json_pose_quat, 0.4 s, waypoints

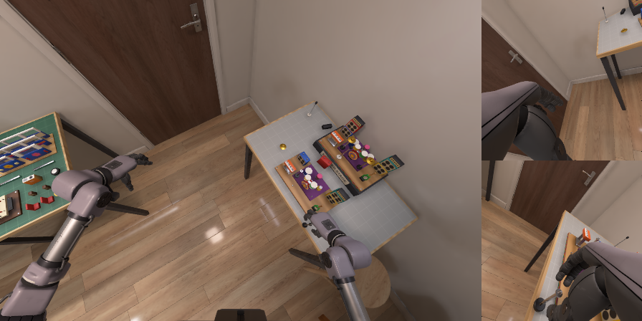R 243 -298 885, 0 0 -100, 94 34 0, 37, tips 15 21 125, 23 73 125, 5 73 125, -11 40 66, -27 38 59. L 419 392 1031, 0 0 -100, -93 37 0, 96, tips 15 12 123, 26 -105 124, 5 -106 125, -16 -106 122, -40 -102 103. Base. Head 0 69. Camera 216 0 1707, 36 0 -93, 0 -100 0
{"right": {"position": [0.243, -0.298, 0.885], "rotation": [0.002, 0.574, 0.819, 0.001], "gripper": 0.037, "thumb": [0.015, 0.021, 0.125], "index": [0.023, 0.073, 0.125], "middle": [0.005, 0.073, 0.125], "ring": [-0.011, 0.040, 0.066], "little": [-0.027, 0.038, 0.059]}, "left": {"position": [0.419, 0.392, 1.031], "rotation": [0.000, 0.559, -0.829, -0.001], "gripper": 0.096, "thumb": [0.015, 0.012, 0.123], "index": [0.026, -0.105, 0.124], "middle": [0.005, -0.106, 0.125], "ring": [-0.016, -0.106, 0.122], "little": [-0.040, -0.102, 0.103]}, "base": [0.000, 0.000, 0.000], "head": [0.002, 1.200]}

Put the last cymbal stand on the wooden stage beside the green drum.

{"right": {"position": [0.244, -0.298, 0.819], "rotation": [0.003, 0.575, 0.818, 0.001], "gripper": 0.027, "thumb": [0.015, 0.027, 0.125], "index": [0.023, 0.069, 0.125], "middle": [0.005, 0.068, 0.125], "ring": [-0.011, 0.040, 0.067]}}
